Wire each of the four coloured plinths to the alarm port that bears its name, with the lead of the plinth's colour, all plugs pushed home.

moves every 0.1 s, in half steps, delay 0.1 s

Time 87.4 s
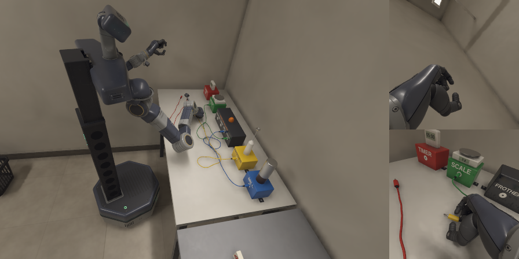C542 R529719533481591538589500545013t517528606i517567608m506544574r490540566l478539559e507682423 L465622591582517554485598491012t517472607i517433608m506457574r490460566l478461559e356686558

hold
R498500498
hold
Rt500505500i501495500
R498500500
Ri501495500
R498500500i500495500
Ri500495500
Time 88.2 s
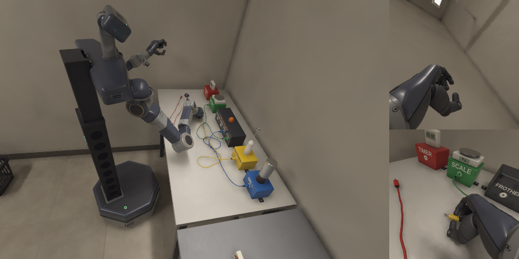C542 R528719533481591538590500545005t518532606i518561608m506544574r490540566l478539559e506683423 L465622591582517554485598491012t517472607i517433608m506457574r490460566l478461559e356686558

R498500502t500501500i500495500
Ri500499500
R498500500t501504498i501496497m500500499r500500499
R498498500t501509496i502492495m500500497r500500497l500500497
Rt501510495i502490494l501500497
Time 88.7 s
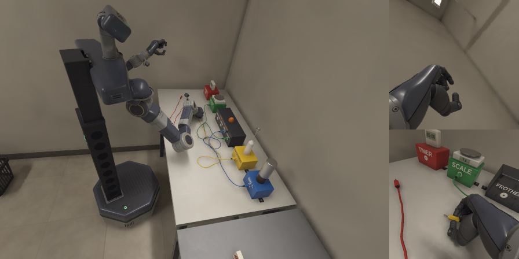C542 R528719534481591538590500545002t518534606i519557607m507544573r490540566l478539559e506683424 L465622591582517554485598491012t517472607i517433608m506457574r490460566l478461559e356686558

R500488498t501505497i501495497m500500497r500500497
R500476498t500505498i500495498m500500497r500500497l501501498
R500466496500506502500m500500497l501501498
R501458492498516504500t500505498m500500497r500500497l500500498
R505458490497528508500m500500497r500500497l500500498
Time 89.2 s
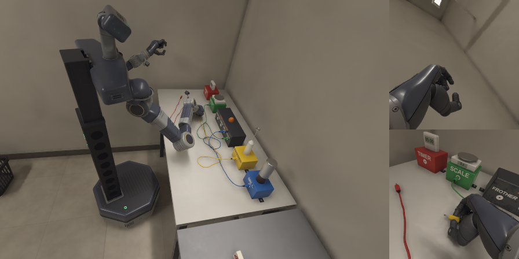C542 R528715534481591538590501543001t518534606i518557607m507544569r490540561l479540555e507682424 L465622591582517554485598491012t517472607i517433608m506457574r490460566l478461559e356686558

R507466487495542512500e512488531
R511472483495550514500m500500497r500501497l500501498e510490535
R513476479497554516500t501506497i501493497m500500497e506494536
R516482475497554518500t501505498i501494498l500501498e504496532
R518486475499554518500m500501498r499501499e502496530
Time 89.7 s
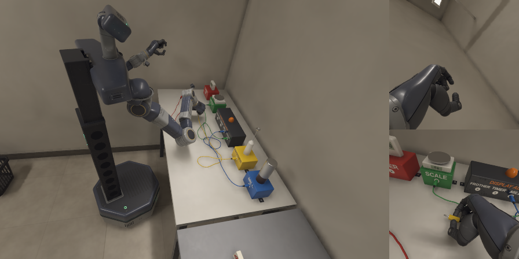C542 R532705529487590542599515499001t518534606i518557608m507544564r491541557l479541552e510680432 L465622591582517554485598491012t517472607i517433608m506457574r490460566l478461559e356686558

R518490473501556518500l500501499e500498526
R518492473503556516500i501494497r499502499e498502522
R518494473505554516500e497502520
R518496473507554516500e495504516
R520498473509554515500e495506514
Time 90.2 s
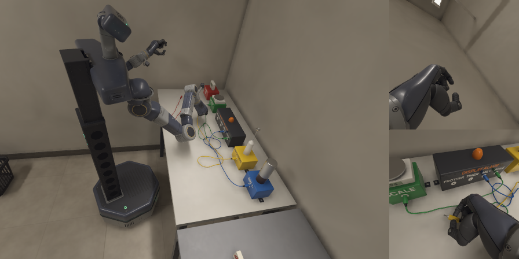C542 R538703523497587549581531450002t518534606i518557608m507545562r490543556l478542551e509680439 L465622591582517554485598491012t517472607i517433608m506457574r490460566l478461559e356686557

R520500475511554513500e493506513
R522502476513556511500e491506513
R522504476513556511500e491508511
R523506480515552509500e493510511
R523508484515550507500e491508511
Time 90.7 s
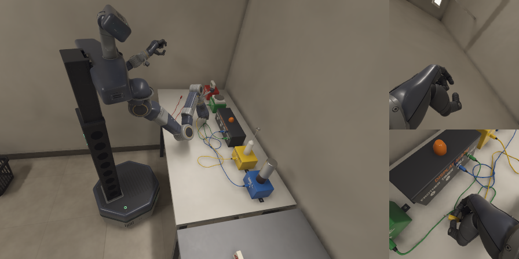C542 R544703517513582556546545423002t518534606i518557608m507545562r490543556l478542551e507682442 L465622591582517554485598491012t517472607i517433608m506457574r490460566l478461559e356686557

R523514488512544505500e493506511
R524518492510534503500
R526520498508522501500
R528522502504510500500
R522518502
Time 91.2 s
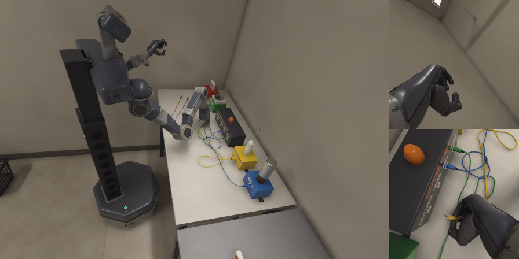C542 R552708515530577557513556418002t518534606i518557608m507545562r490543556l478542551e505684444 L465622591582517554485598491012t517472607i517433608m506457574r490460566l478461559e356686558

R510508499
R502500498500500500500
hold
hold
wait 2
R496500498
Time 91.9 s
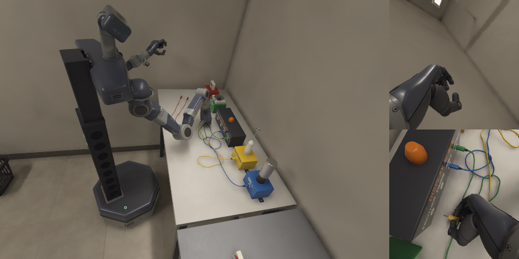C542 R555710516530577556513555418002t518534606i518557608m507545562r490543556l478542551e505683445 L465622591582517554485598491012t517472607i517433608m506457574r490460566l478461559e356686558

hold
hold
hold
R514500503500502500500
R528500506500504502500
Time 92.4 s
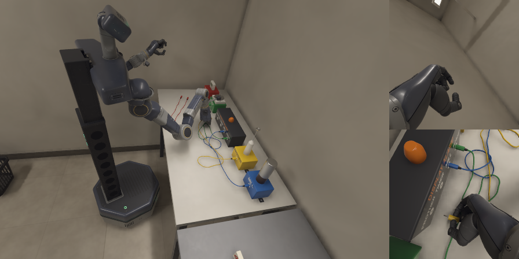C542 R555710516530577556513555418002t518534606i518557608m507545562r490543556l478542551e505683445 L465622591582517554485598491012t517472607i517433608m506457574r490460566l478461559e356686558

R530500506
R526498502
R516498501
R510498501
R506498500
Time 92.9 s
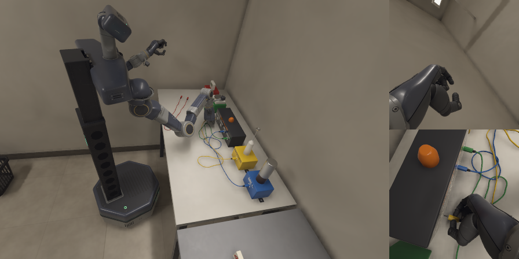C542 R562711517531577556511556418002t518534606i518557608m507545562r490543556l478542551e507680448 L466622591582517554485598491012t517472607i517433608m506457574r490460566l478461559e356686558

R506498498
hold
R502500500
hold
hold
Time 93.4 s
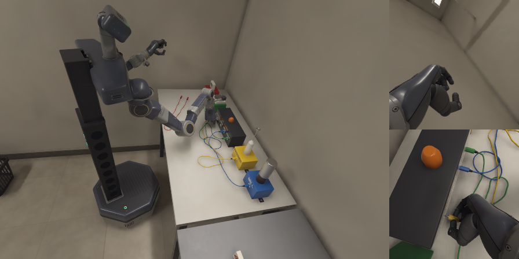C542 R563710518531577556511556418002t517534606i518557608m507545562r490543556l478542551e508679448 L465622591582517554485598491012t517472607i517433608m506457574r490460566l478461559e356686558

hold
R504498498t502508496i502491495m500500501
R508498499t502510495i502490494
R510498501t502512494i502489493
R512496501t503514493i503487492
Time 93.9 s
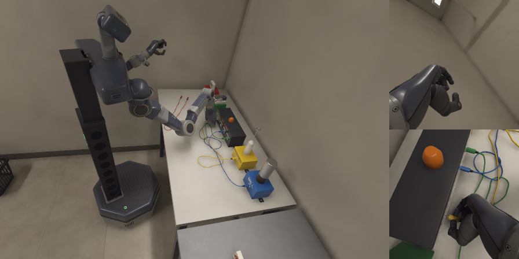C542 R564710518531577556511555417001t517535606i519556607m507545563r490543556l478542551e508679449 L465622591582517554485598491012t517472607i517433608m506457574r490460566l478461559e356686558

R512496503t503516491i504485490m500500499
R514494503t503519489i504483488
R516492505t504520488i505481487
R519492507t504522486i505479485
R519492509i505478484
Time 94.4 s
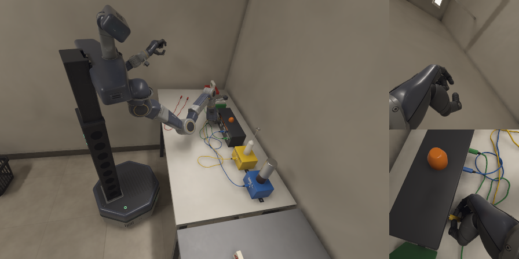C542 R566710519530578555510555417000t516536605i518557607m507545562r490543556l478542551e509677450 L465622591582517554486599491012t517472607i517433608m506457574r490460566l478461559e356686558

R519492509t505521486
R519492507t505521486
R522492506
R524494506
R524494506
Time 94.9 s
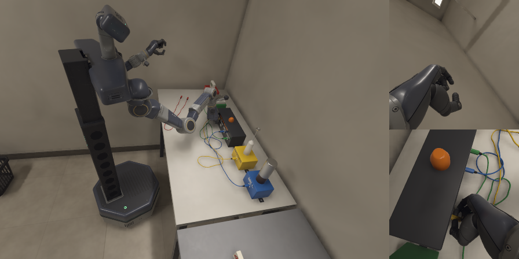C542 R567710519530578555510555417000t514537604i518558608m507545562r490543556l478542551e509676451 L465622591582517554486599491012t517472607i517433608m506457574r490460566l478461559e356686558

hold
hold
R510496501t505515492i504482489e506494496
R500498498t502505498i501493497
R498498498t500499500i500501500
Rt500498500i500502500
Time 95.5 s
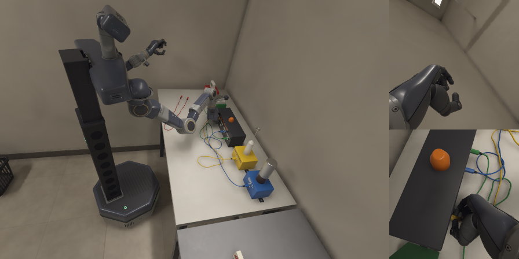C542 R567710519531577556510556418000t514537605i518558608m507545562r490543556l478542551e510676450 L465622591582517554485598491012t517472607i517433608m506457574r490460566l478461559e356686558

R498494500t500497501i500503500
R496492498t500496501i500503500
R490482497t501493501i499506499m500499505r500498504l500498504
R480472495t502495501i499506499m500499506r500499504l500499503
R470464498500498500500t503497500m500501507r500498507l501498506
